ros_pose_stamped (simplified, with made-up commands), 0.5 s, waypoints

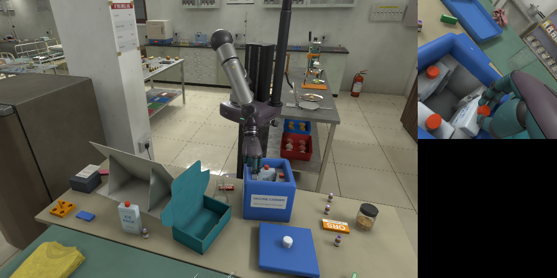R 452 367 188, 3 1 -100, 72 69 3, 12, tips 15 32 124, 24 59 125, 6 60 125, -10 43 56, -22 42 51. Base. Camera 1203 819 793, -64 -60 -47, -68 73 -1
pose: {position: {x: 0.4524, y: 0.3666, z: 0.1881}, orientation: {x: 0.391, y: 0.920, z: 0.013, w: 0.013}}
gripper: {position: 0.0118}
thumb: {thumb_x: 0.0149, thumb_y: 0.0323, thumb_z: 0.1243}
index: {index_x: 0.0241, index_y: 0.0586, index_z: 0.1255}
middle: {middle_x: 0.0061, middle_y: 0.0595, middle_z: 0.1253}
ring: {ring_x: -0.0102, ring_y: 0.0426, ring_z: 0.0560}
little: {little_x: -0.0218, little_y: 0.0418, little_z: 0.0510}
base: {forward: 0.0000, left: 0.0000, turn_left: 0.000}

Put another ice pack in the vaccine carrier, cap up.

pose: {position: {x: 0.4519, y: 0.3664, z: 0.1706}, orientation: {x: 0.391, y: 0.920, z: 0.013, w: 0.011}}
gripper: {position: 0.0294}
thumb: {thumb_x: 0.0148, thumb_y: 0.0250, thumb_z: 0.1243}
index: {index_x: 0.0241, index_y: 0.0693, index_z: 0.1255}
middle: {middle_x: 0.0061, middle_y: 0.0691, middle_z: 0.1254}
ring: {ring_x: -0.0102, ring_y: 0.0416, ring_z: 0.0600}
little: {little_x: -0.0208, little_y: 0.0388, little_z: 0.0540}
